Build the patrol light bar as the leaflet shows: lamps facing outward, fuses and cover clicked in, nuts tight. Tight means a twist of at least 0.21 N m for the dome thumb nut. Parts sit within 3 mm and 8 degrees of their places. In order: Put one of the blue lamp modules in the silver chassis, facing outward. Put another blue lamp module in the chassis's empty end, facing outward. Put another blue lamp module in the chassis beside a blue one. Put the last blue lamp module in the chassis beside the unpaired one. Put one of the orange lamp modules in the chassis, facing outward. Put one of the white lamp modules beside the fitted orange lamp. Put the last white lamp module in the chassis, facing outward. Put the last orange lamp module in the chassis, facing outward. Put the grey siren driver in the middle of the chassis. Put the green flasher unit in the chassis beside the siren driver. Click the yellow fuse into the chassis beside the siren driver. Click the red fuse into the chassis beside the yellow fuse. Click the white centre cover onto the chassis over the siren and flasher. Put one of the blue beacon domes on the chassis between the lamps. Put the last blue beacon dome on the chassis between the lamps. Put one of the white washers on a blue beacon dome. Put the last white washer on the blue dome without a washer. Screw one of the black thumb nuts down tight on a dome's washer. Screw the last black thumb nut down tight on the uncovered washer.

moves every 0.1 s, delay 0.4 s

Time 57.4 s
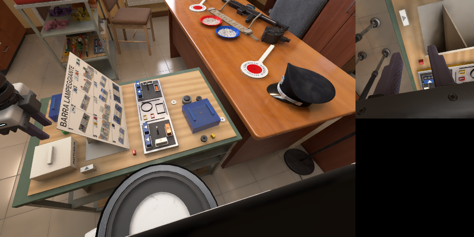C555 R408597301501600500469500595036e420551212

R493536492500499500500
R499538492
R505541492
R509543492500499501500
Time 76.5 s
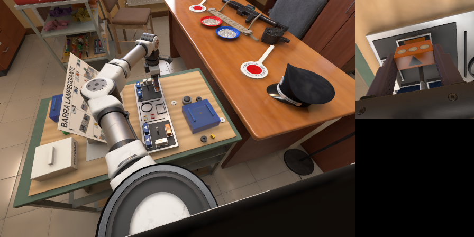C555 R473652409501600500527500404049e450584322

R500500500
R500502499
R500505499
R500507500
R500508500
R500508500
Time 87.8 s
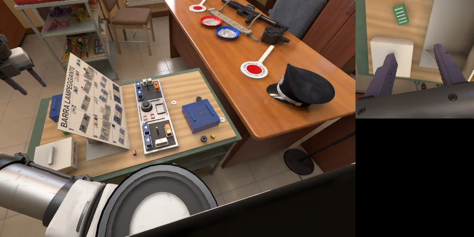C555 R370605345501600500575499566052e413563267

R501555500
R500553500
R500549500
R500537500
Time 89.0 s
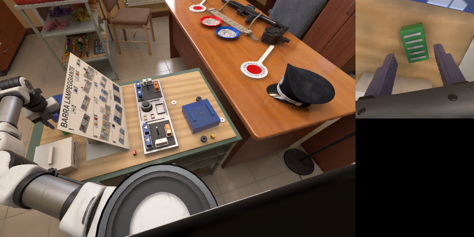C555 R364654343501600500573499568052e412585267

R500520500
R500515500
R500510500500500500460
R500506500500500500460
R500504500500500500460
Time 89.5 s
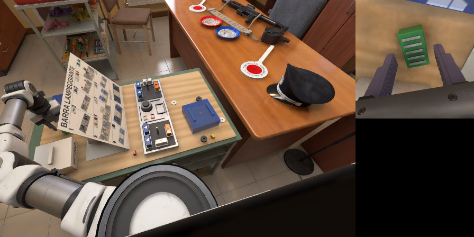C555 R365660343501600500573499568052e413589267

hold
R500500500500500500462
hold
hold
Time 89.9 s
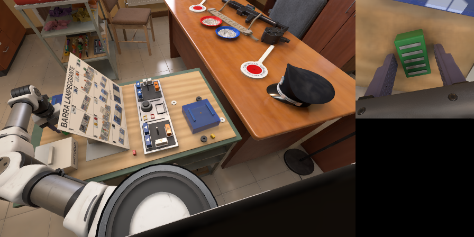C555 R365664343501600500573499568045e413591268

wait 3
R500493500
R500483500
R499468500
R500456500
R500449500
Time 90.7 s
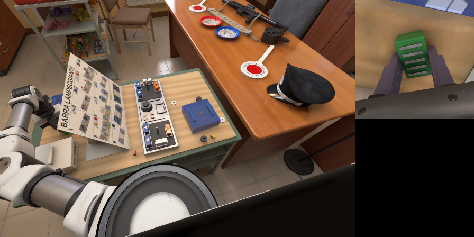C555 R365663343501600500573499568035e413590268

R500447500500500500500e498476496
R500446500e499477497
R500446500
R500446500
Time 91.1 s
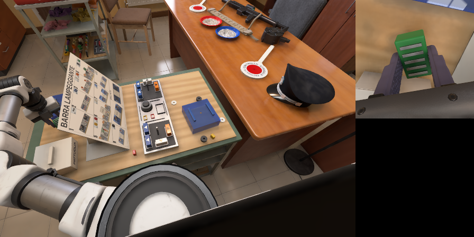C555 R365647343500600500573499568035e411582266

R502447500
R509446502500501500500
R518446504500502500500
R533446508500504500500
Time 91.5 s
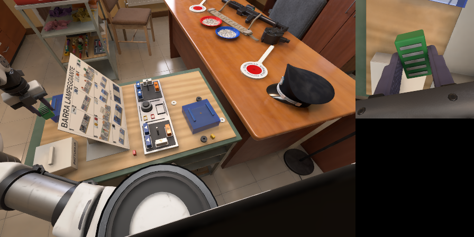C555 R365628343500600501573499568035e411575265

R547448512500506500500
R558455515500507499500
R565465516499507499500
R567481516499508499500e506480503
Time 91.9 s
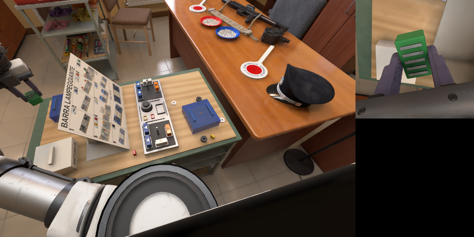C555 R372602345500600501575499566035e413561265

R568497517500508499500e505485503
R567517516500508499500
R567533517500508499500
R568546517500508499500
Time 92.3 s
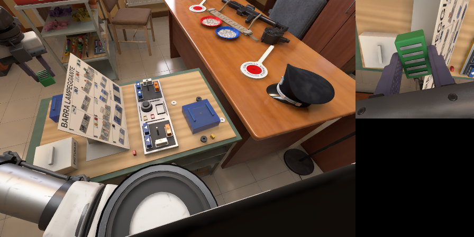C555 R398587351500600500582500557035e415551265

R568552517500508499500
R568554517500508500500
R567554517500508500500
R567554516500508499500
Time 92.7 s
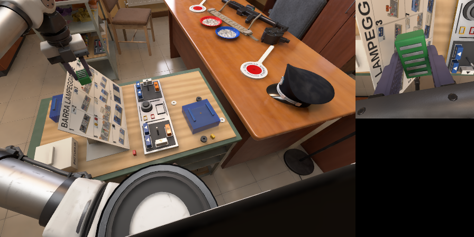C555 R425599358500600500588500548035e415553269

R566554516500508499500
R563554515501507500500
R558553514501507500500
R544552510500505499500e517530530
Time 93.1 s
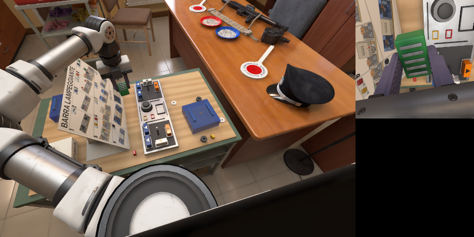C555 R453621365500600499593500537035e418562282

R530548507500504499500
R515537504
R505523502
R500510500
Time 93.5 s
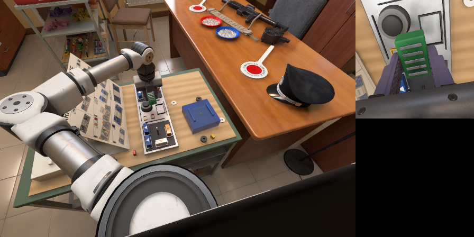C555 R477644371500600499596500528035e425573298

hold
R500500500
hold
hold
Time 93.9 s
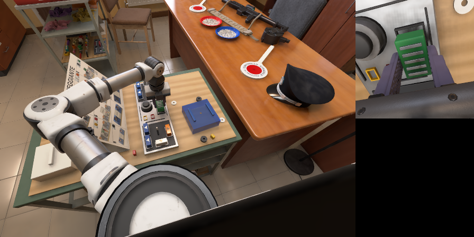C555 R481655372501600499596499527035e427580301

hold
R499501500
R500503500
R500505500
R500507500
R500508500
R500507500
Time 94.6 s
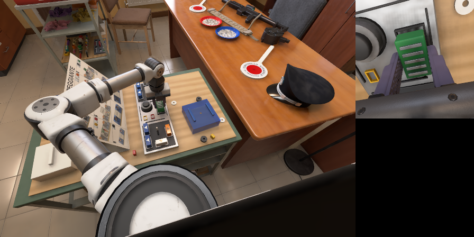C555 R481656372501600499596499527035e427580301

R500504500
hold
hold
R500501500500500500513
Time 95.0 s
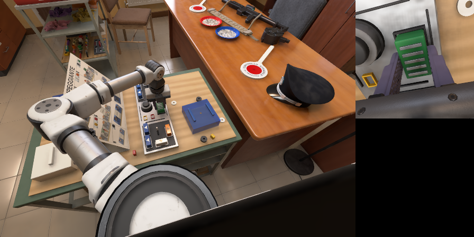C555 R481659372501600499596499527035e428582301

R500500500
hold
hold
hold
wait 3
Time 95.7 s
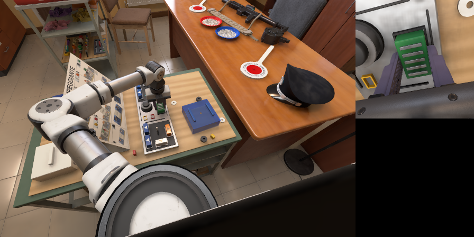C555 R481659372501600500596499527046e428582301

R500493500
R500485500
R501476500
R504473498500499500476
R513479492500498500500
R523490485500496500500
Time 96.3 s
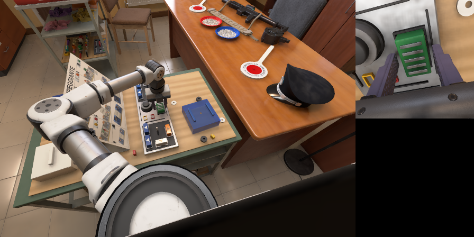C555 R481656372501600500596499527048e427580301

R537497478500494500500
R548500472500492500500
R555500467500491500500e512503515
R557500465500491500500
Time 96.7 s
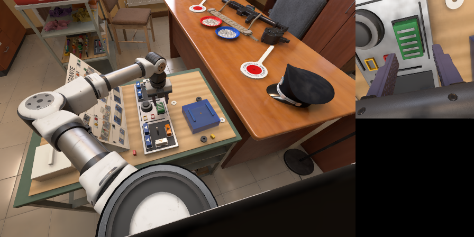C555 R484648370501600500596499529048e427576301

R558500465499490500500
R558501465499490500500
R558501465500490500500
R557502466500490500500
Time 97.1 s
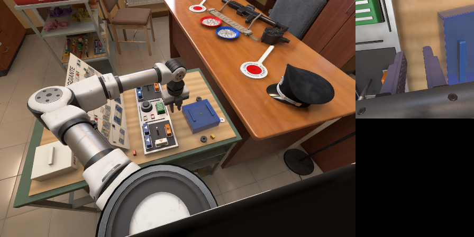C555 R507648356500600501591499541024e432576307

R552508469500491500500
R545516473500493499500
R532519481500495499500
R519517488500497500500
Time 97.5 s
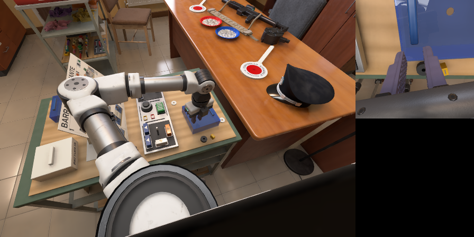C555 R531648342500600500584500554024e445577319

R509510494500498500500
R503504498
hold
hold
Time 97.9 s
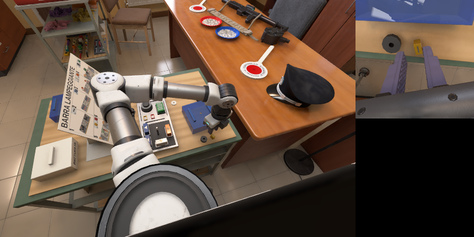C555 R546655333500600500580500560024e456582326

hold
R500506500
R500513500500501500500
R500518500500502500500
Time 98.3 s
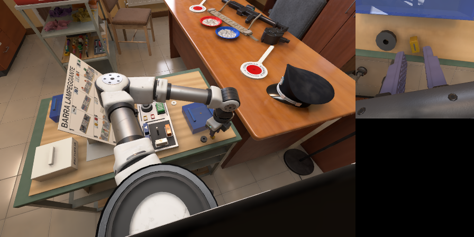C555 R546656333500600500579500561024e457583326

R500518500500502500500
R500513500
R500509500500501500476
R500505500
R500503500
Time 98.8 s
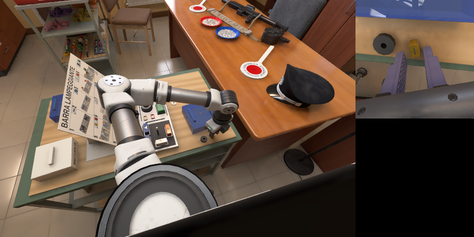C555 R546661333500600500580500560024e458586326

hold
R499501500
hold
hold
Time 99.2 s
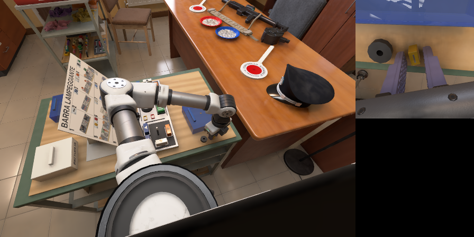C555 R546665333500600500581500559024e458587326

R500494500
R500485500
R497471501
R493461503
